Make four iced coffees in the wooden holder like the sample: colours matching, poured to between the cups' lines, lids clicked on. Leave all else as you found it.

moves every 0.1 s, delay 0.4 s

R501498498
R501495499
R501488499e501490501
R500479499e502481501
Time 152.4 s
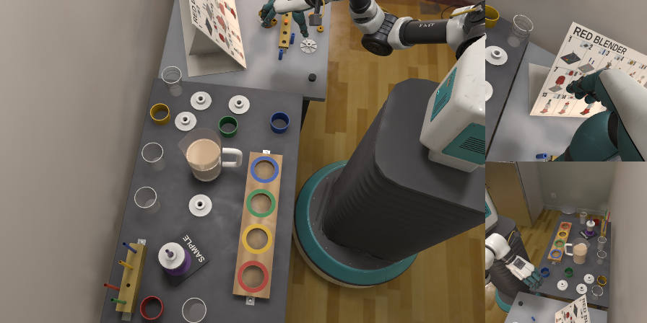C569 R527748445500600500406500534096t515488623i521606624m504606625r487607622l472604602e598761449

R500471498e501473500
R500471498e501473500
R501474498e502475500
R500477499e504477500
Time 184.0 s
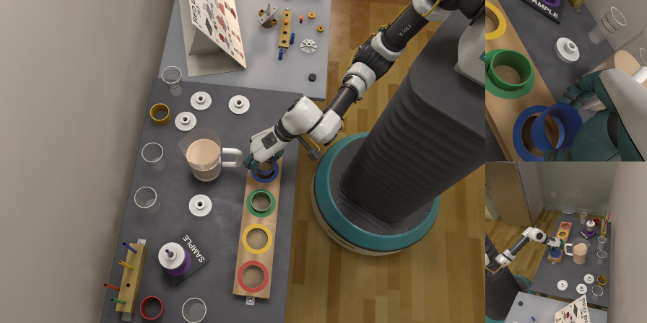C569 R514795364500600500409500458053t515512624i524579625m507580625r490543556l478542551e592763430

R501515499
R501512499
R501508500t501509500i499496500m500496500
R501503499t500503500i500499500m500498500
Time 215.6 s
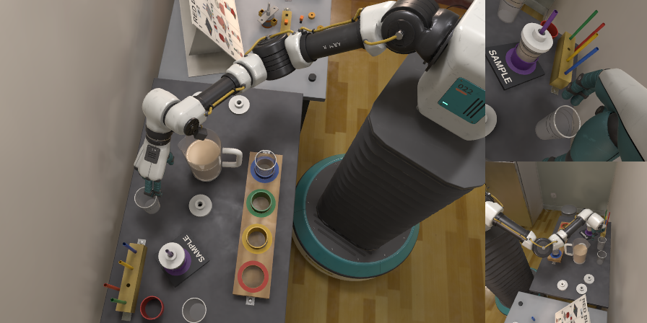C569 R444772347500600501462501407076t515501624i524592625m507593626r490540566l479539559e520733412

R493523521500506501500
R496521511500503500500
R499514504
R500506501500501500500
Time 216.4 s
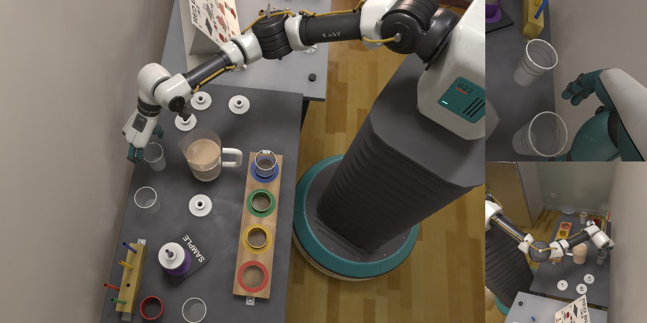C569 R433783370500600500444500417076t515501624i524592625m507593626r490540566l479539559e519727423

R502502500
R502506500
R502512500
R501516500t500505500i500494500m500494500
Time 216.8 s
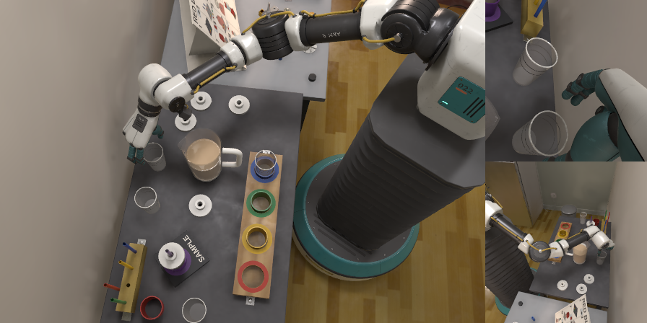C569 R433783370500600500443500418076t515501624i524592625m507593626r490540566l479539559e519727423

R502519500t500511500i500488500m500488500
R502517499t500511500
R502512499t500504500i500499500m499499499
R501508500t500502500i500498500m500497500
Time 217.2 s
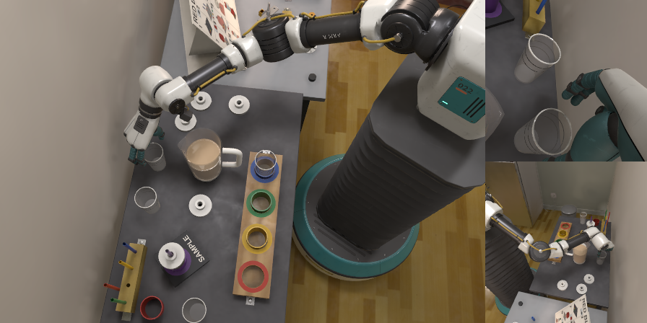C569 R434786370500600500443500418076t515501624i524592625m507592626r490540566l479539559e520728422

hold
Rt500506500i500495500m500494500r500500497l500500498
Rt500506500i500496500
R502498500t500507500i500496500m500496499r500500497l501500497
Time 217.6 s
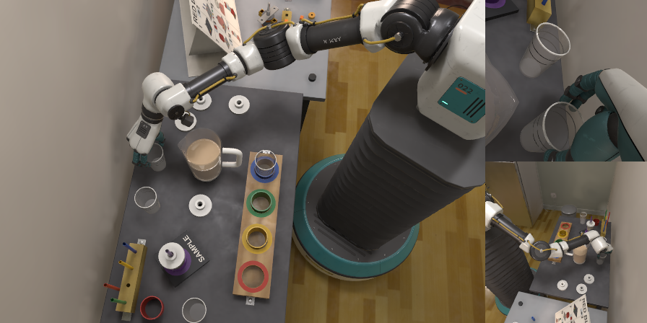C569 R434793370500600500443500418058t515511625i524583625m506583625r490540566l479539559e520731418

Rt500507499m500496499r500500497l501501497
Ri500496499r500500497
Rm500496499r500500497l500500498
Rr500500497l500500498
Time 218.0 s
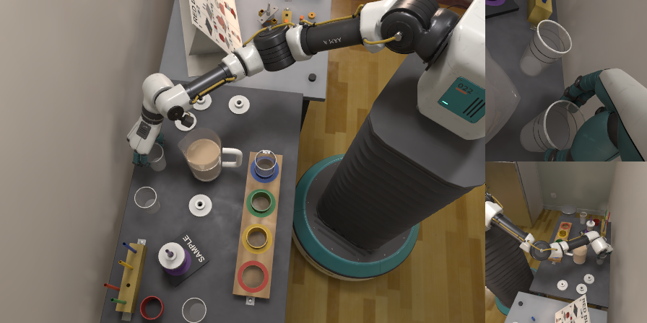C569 R433794370500600500443500418054t515512625i524580626m506580626r490540563l479539558e520732417

Rt501506500r500501498l500501498
R502495499t501505500i500498500m500497500l500501499
R502490499
R502480500t500505500m500498500r500501501l500500501
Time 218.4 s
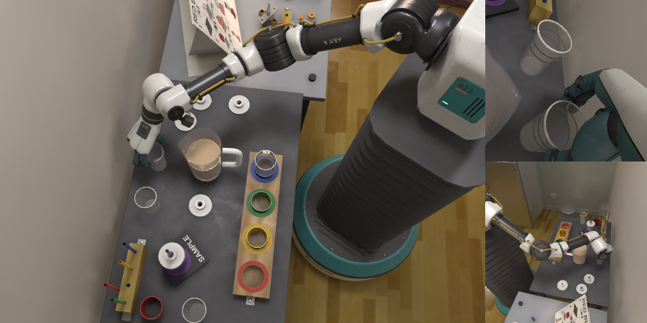C569 R434794370500600500443500418053t515512624i524579625m507580625r490540560l479540555e521732418

R502468500500498500500
R504460497500496500500
R507457490500493500500
R513460481500491500500t500506499i499497500
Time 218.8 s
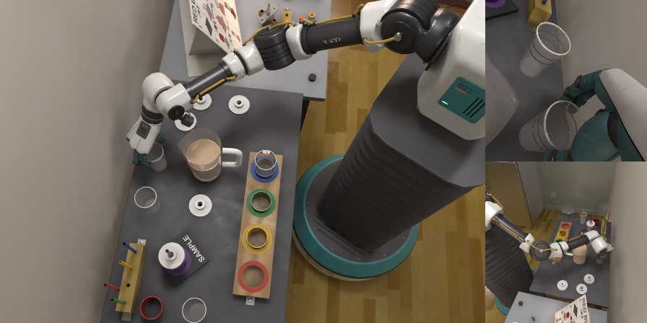C569 R434792370500600500443500418053t515511624i524580625m507580625r490541559l479541553e520732418

R518465472500488500500m500497499
R525472464500485500500
R531478458500484500500t500505500
R539483457500484500500t500504500i500498500m500498500
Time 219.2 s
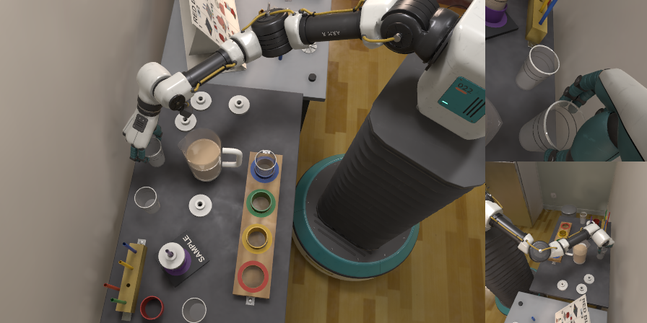C569 R435778368500600500448500414054t515511624i524580625m507580625r490542560l478541554e519726424

R544488461500486500500
R549492468500488499500
R552495475500490499500t500506500
R554498482500492500500
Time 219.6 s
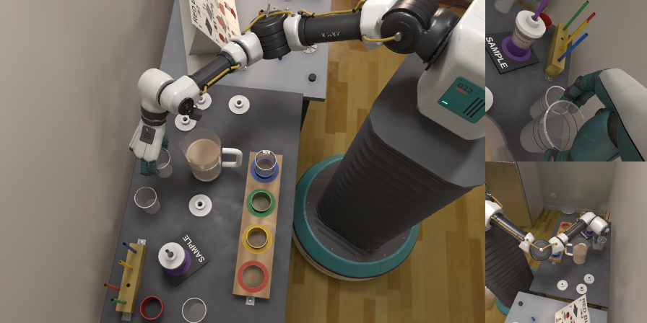C569 R445768354499600500466500406053t515511624i523579625m507579625r490542560l478541554e518726422

R555500486500492500500t500505500
R558502488499492499500
R559504490499491499500t500504500l500500501
R560507494500489499500r500500501
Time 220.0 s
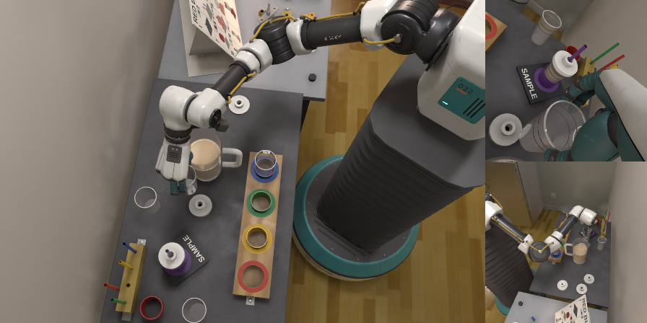C569 R463766342499600501481501402053t515512624i524580625m507580625r490542560l478541554e521730422

R559511498500486499500
R557514500500485499500t501506500i500497500m500497499
R554518500500484500500r500500499l501500499
R544517499500487500500
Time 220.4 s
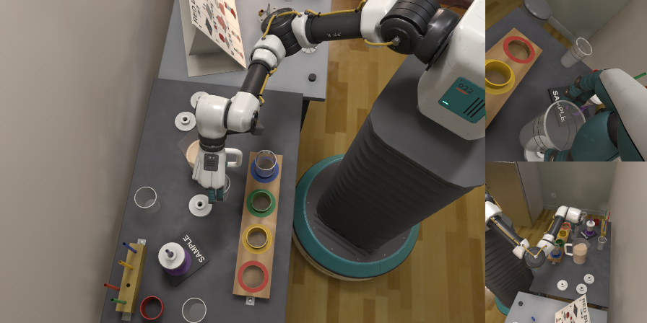C569 R485767338499600500492500400054t515511624i524580625m507580625r490542560l478541554e526732429

R529514497500491500500t500506500
R515508497500495499500
R506503497
hold
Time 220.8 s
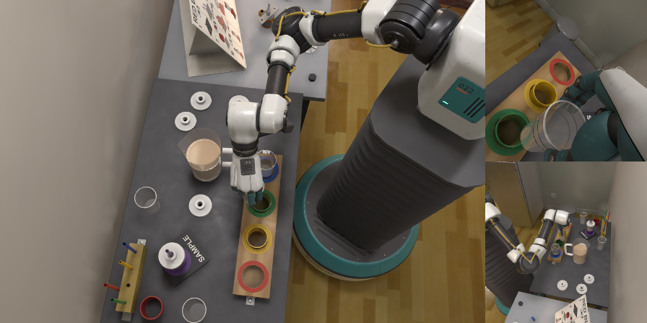C569 R507773338499600500512500401053t516512624i524580625m507579625r490542560l479541554e533737434

hold
hold
R500501499501500500500
R499504499
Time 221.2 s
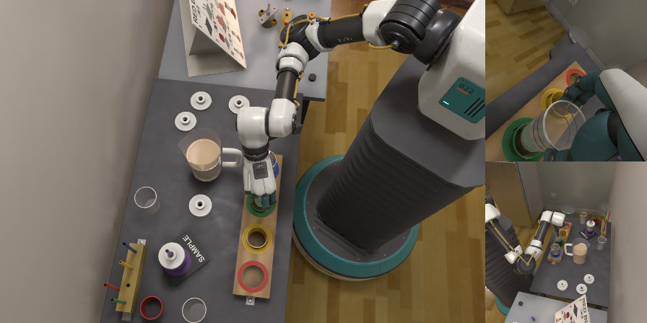C569 R512777338500600500518500402053t515512625i524580625m507579625r490541560l479541554e539743432

R498509498501500499500
R498513498502500498500
R499515498
R500515499
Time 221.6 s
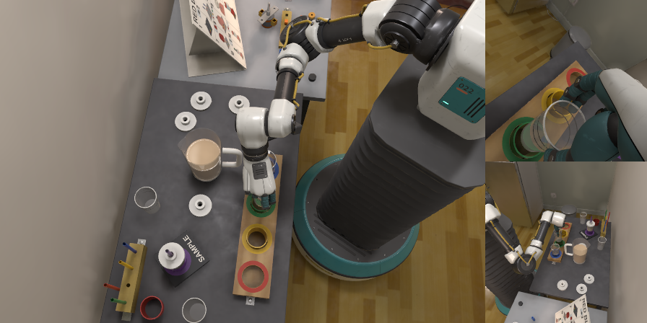C569 R512777338500600500518500402053t515512625i524580625m507579625r490541560l479541554e539743431

R500518499
R501522500
R501520499
R501514500t500505500m500498500
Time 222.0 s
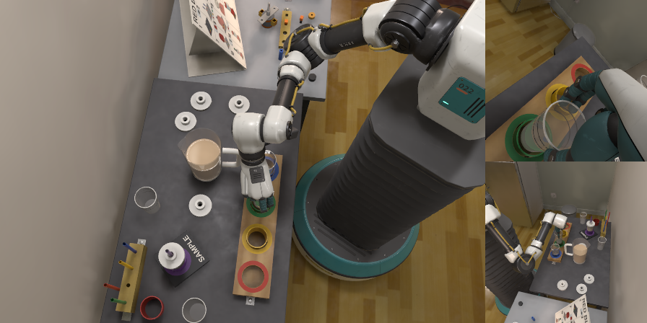C569 R511782337502600502518502402053t515512625i524580625m507579625r490541560l479541554e542747428

R501506499t500502500i500499500m500499500
Rt500499500i500501500m500501500
Rt500497500i500504500m500503500
Rt500495500i500506500m500506500
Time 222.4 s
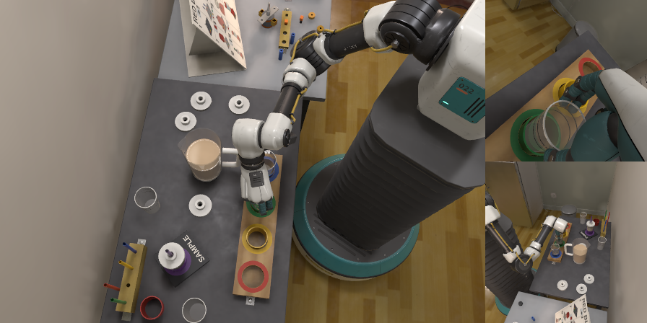C569 R511790337502600502518502402053t515512625i524580625m507580625r490541560l479541554e546751426

R500499499t500494500i500507500m500508500r500500502l500500502
Rt500496500m500506500r500498503l500500503
Rt500499500r500498504
hold
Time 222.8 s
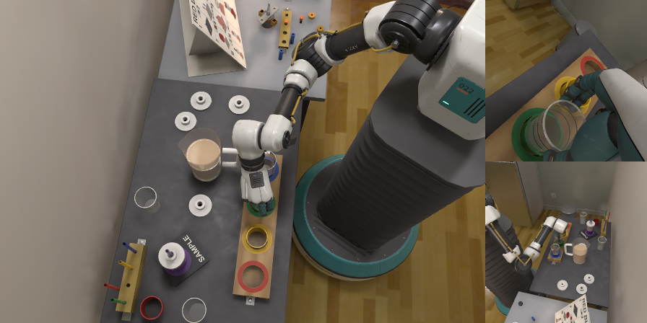C569 R511791337502600502518502402057t515510625i524582625m507581625r490541560l479541554e547752425

Rr500500502l500500502
Rr500500502
hold
Rr500501502l500499501
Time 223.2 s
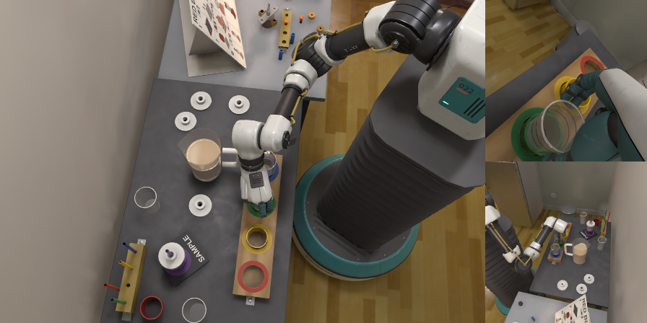C569 R511792337502600502518502402068t515505625i524588625m507588625r491540563l479540557e547752425

Rl500499501
R501496500t500496500i500505500m500504500
R501491500
R501482499
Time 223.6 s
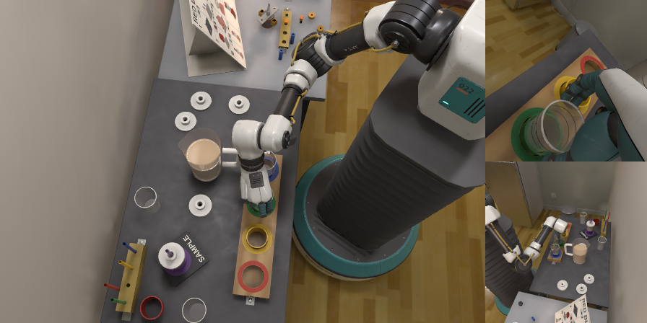C569 R511791337502600502518502402068t515506625i524588625m507588625r491539565l479540558e547752425

R501473499500501500500i500501500
R499468498500504500500
R494471498500508500500
R484478497500512500500
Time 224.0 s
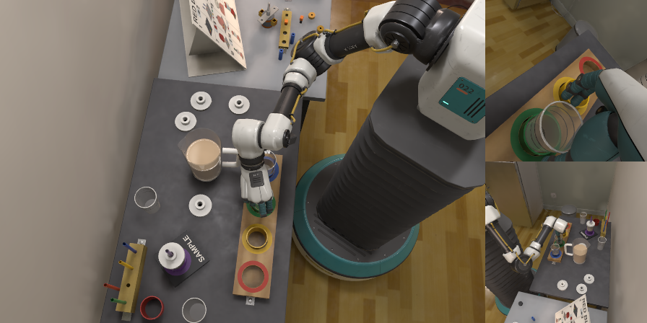C569 R511790338502600502518502402075t515503625i524592625m507592625r491540566l478539559e547751426

R472486495500515501500
R459495493500516501500
R450503492499517501500
R444507492499518501500
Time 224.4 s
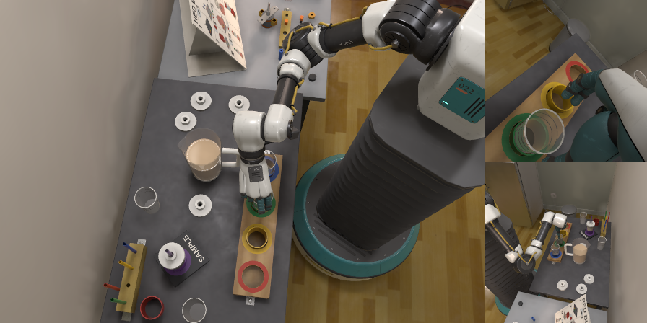C569 R510779337502600502512502401076t515502625i524593625m507592625r491540566l478539559e541746429

R442507493500518501500
R442503495500517501500
R442498498500517501500
R442494500500518501500
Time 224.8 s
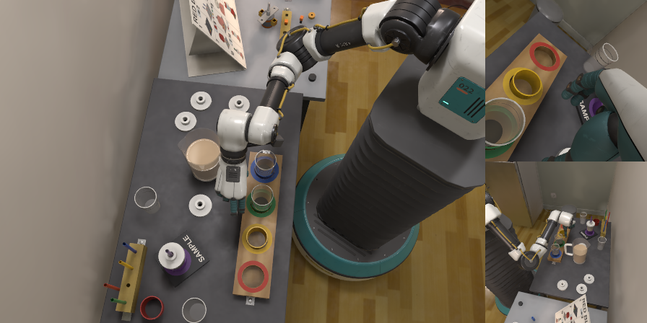C569 R493778335502600501490501401076t515502625i524593625m507592625r491540566l478539559e536745425

R443493502500519502500
R445495504500520502500
R449498505500520502500
R454500505500519501500
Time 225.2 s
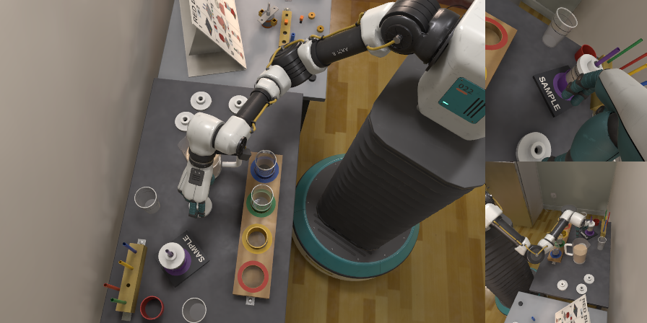C569 R470779333502600500467501406076t515502625i524592625m507592625r491540566l478539559e532745414

R459503505500518501500
R463505505500517501500
R468508504500515502500
R476508503501511502500
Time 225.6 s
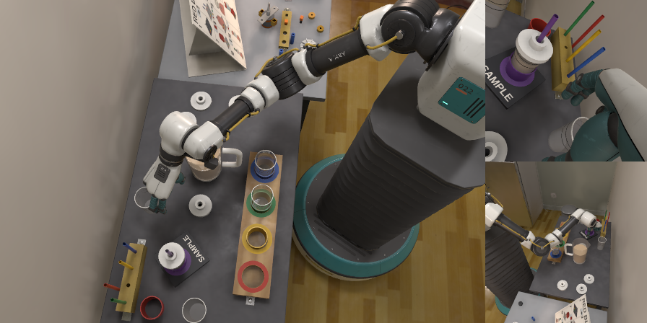C569 R449778335501600500444500417076t515502625i524592625m507592625r491540566l478539559e526742403

R485507502501507501500
R493504500500504501500
R498501500500502501500
hold
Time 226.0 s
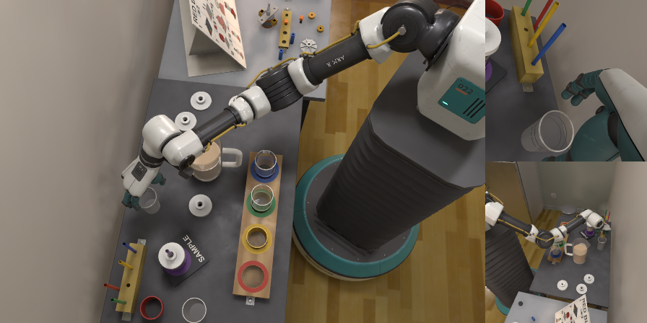C569 R436780336501600499429500430076t515502625i524592625m507592625r491541566l478539559e522738392

hold
hold
hold
R502502501
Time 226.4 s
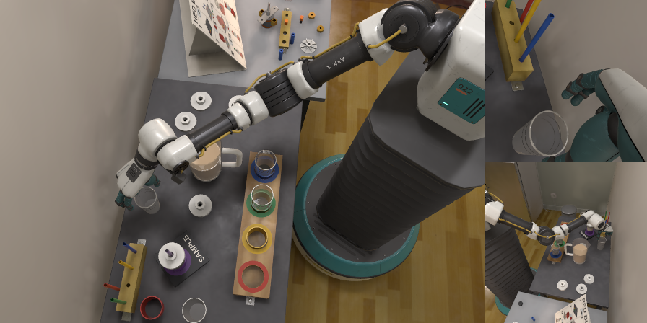C569 R431783336500600500424500435076t515502625i524592625m507592625r491541566l478539559e521736388

R502506501
R502513501
R502516500t500505500i500494500m500494500
R502518500t500511500i500488500m500488500
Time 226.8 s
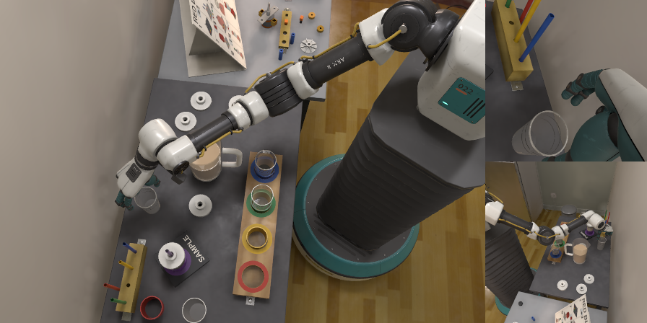C569 R431783336500600500424500435076t515502625i524592625m507592625r491541566l478539559e521736388

R502516500
R501512501t500502500i500499500m500499500r499500499
R502508501t500506500i499498500m499498500r499500497l501500498
R502503500500500500500t500507500i499497500m499497500
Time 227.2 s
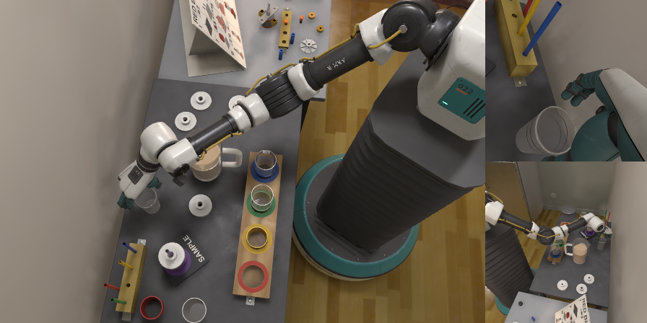C569 R431789337500600500424500435071t515504625i524589626m507589625r491541566l478539559e522737386

Rt500507499r500500497l501500497
Rt500506499i500496499m500495499r500500497
Rt500506499i500495499l500500498
Rt500507499r500500497l500500498
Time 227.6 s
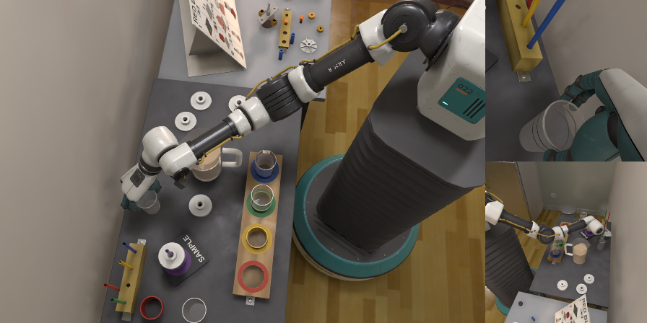C569 R431794337500600500424500435056t515512625i524583626m506583625r490540565l479540558e522737385

Ri500496500l500500498
Rt501507500r500501497l500501498
Rt501506500i500497500m500497500
Rt501505500
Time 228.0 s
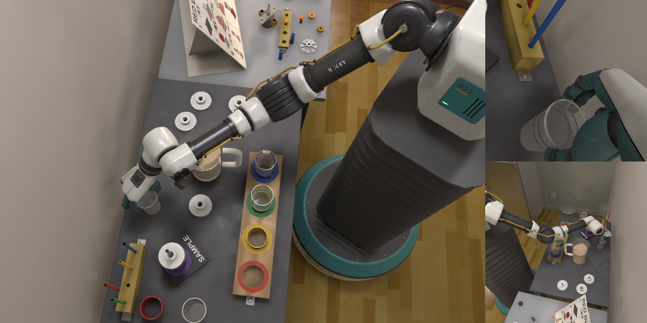C569 R431794337500600500424500435053t515513624i524581625m506580625r490540562l479540556e522737384

Ri500498500m500498500r500501500
Rt500504500
R502497501r500500501l501500501
hold
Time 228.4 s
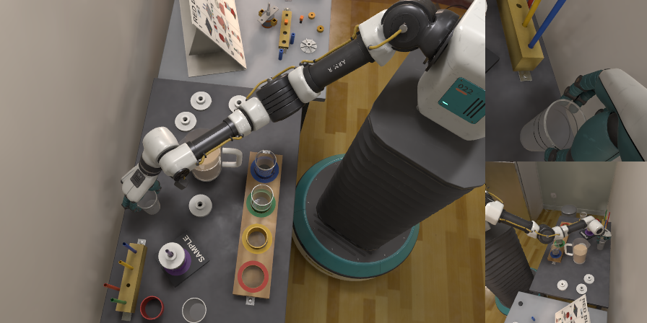C569 R431794337500600500424500435053t515513624i524581625m506580625r490541559l478541553e522737384

Rt500506500r500500501
Rt500507499i499497500
Rm500497499r500500499
Rl500500499
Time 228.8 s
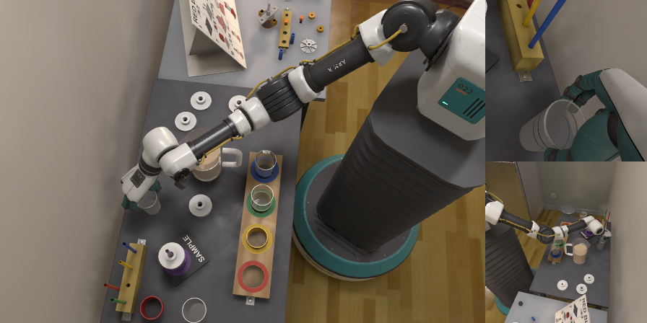C569 R431794337500600500424500435053t515512625i524581625m506580625r490541559l479541554e522737384

R502495501t500505500
R502490501
R502481500500499500500
R502472500500498500500i500497500
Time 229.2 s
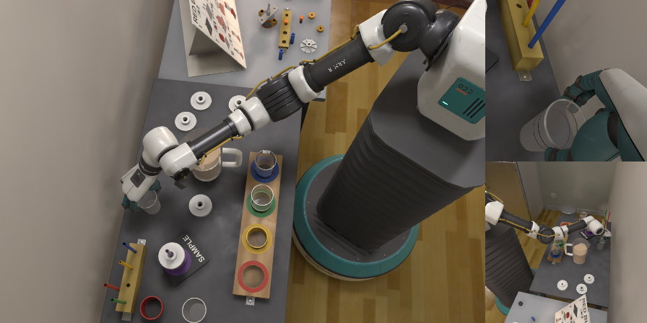C569 R431794337500600500424500435053t515513624i523581625m506580625r490541560l479541554e522737384

R505468499500496500500t500507500
R510469496500493500500t500507499r500501500
R518475491500490500500
R527481486500488500500
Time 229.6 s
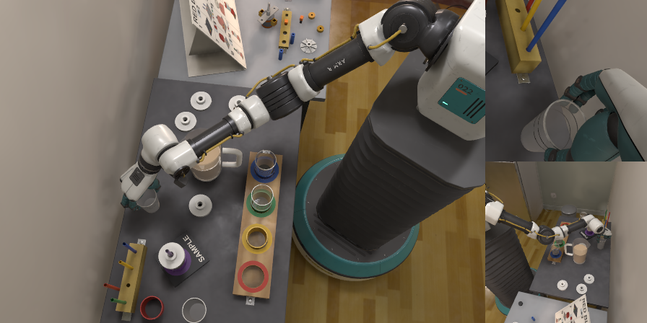C569 R431790337500600500424500435053t515513625i523581625m506580625r490541559l479541553e522737386

R538489481500486500500
R546494477500485500500t500505500
R551497476500484499500
R554498477500484499500
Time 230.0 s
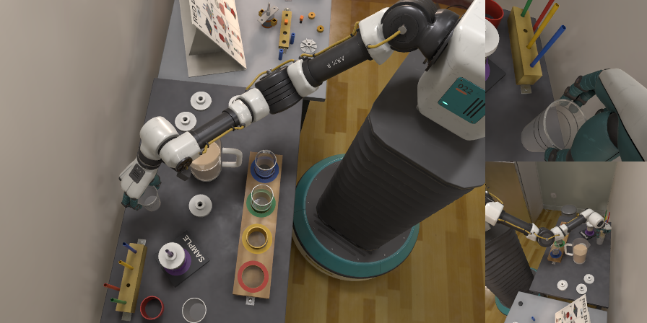C569 R435780335500600500431500427053t515513624i524581625m506580625r490542559l479541553e522737390

R555497479500484499500m500498500l500500501
R556497481500484500500
R556496483500484500500
R557496484500485499500
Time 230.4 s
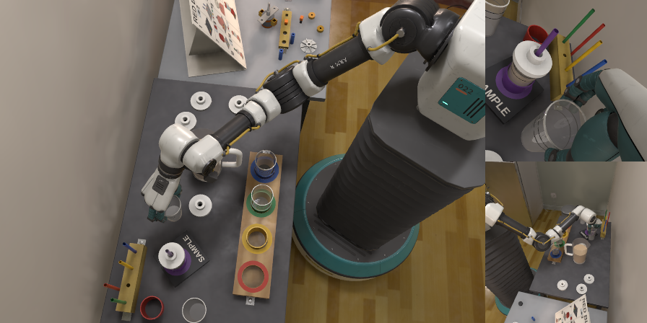C569 R453778326500600500447500415053t515513624i524581625m506580625r490542559l479541553e527743393

R556496486500486499500
R558496487500487499500
R557497489500488500500
R557497490500489500500
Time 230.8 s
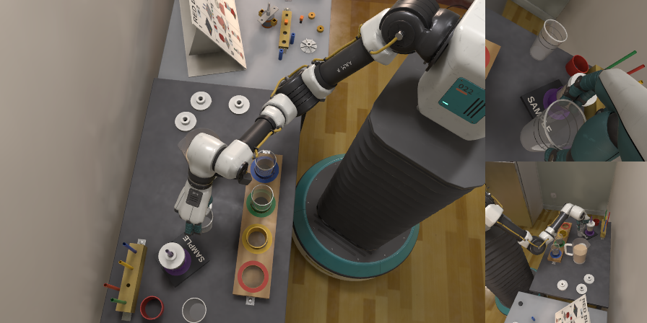C569 R474777319499600500466500406053t515513624i524581625m506580625r490542559l478541554e535750395

R549498492500491499500
R537499493500492499500
R522499494
R510500497
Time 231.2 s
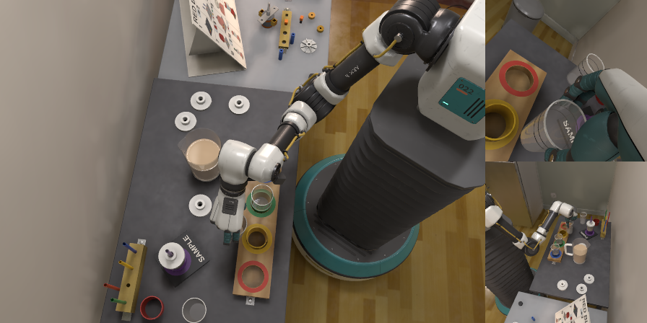C569 R496776314499600500483500401053t515513624i524581625m506580625r490542559l478541554e546756393

R503499499500499500500
R501499500
hold
hold
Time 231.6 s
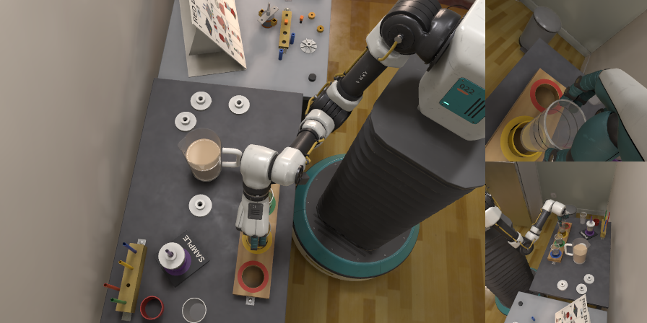C569 R509776312500600500492500400053t515513624i524581625m506580625r490542559l478541554e557761389

hold
R501499499
hold
R501499499
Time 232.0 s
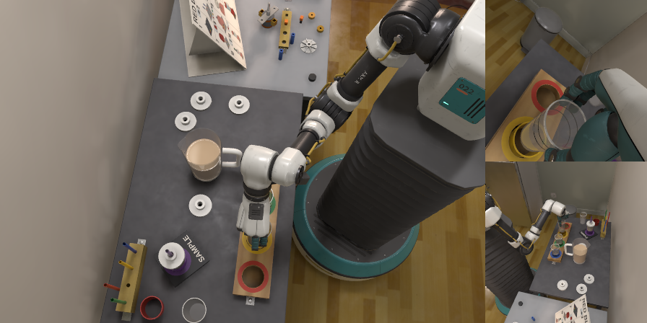C569 R509776312500600500492500400053t515513624i524581625m506580625r490542559l478541554e558761388

hold
hold
R501501500
R500504500500500499500
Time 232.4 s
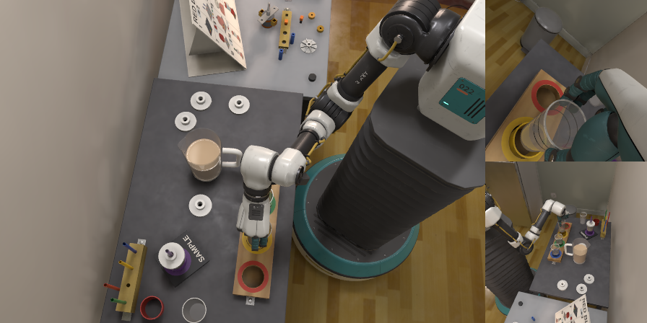C569 R509777311500600500492500400053t515513624i524581625m506580625r490542559l478541554e558761388

R499509500
R499513500501500499500
R500515500
R501515500
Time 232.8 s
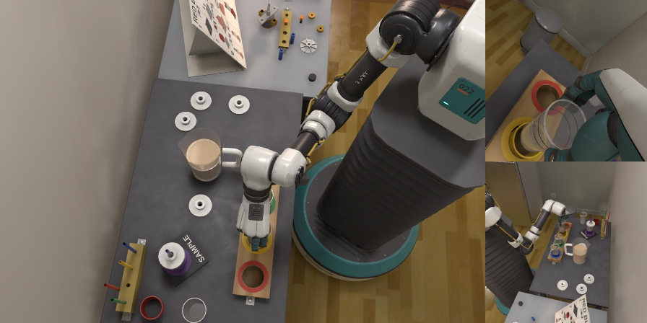C569 R509777311500600500492500400053t515513624i524581625m506580625r490542559l478541554e558761388

R501519500t501505500r500500501
R501522500
R501520500
R502513500i500498500
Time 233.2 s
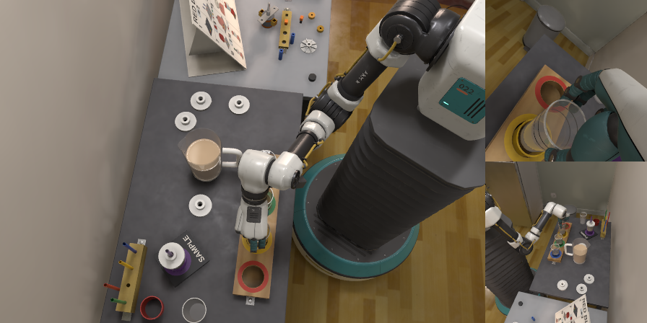C569 R508783311501600501492501400053t515513624i524581625m506580625r490542559l478541554e558761389

R502506499t500502500i500499500m500499500
Rt500499500i500501500m500501500
R501499500t500497500i500503500m500504500
Rt500495500i500506500m500506500
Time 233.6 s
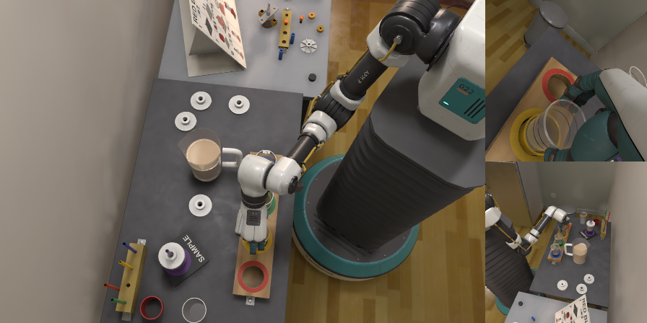C569 R508791312501600501492501400053t515513625i524581625m506580625r490542560l478541554e560762390

Rt500493500i500506500m500507500r500500502l500500502
Rt500495500r500498503
Rr500499504
Rr500498503l500500502
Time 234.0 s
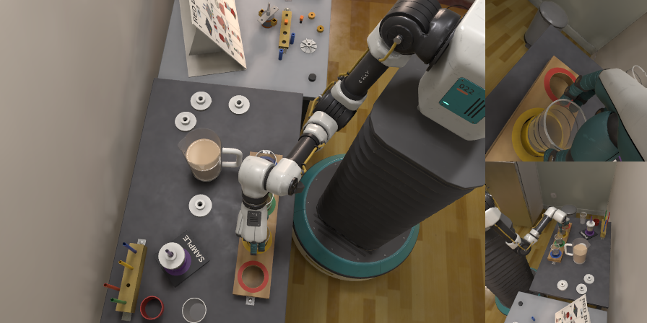C569 R508792311501600501492501400057t515511625i524583626m506582625r490542560l478541554e561762390

Rr500500502
Rr500500502
Rl501499502
hold
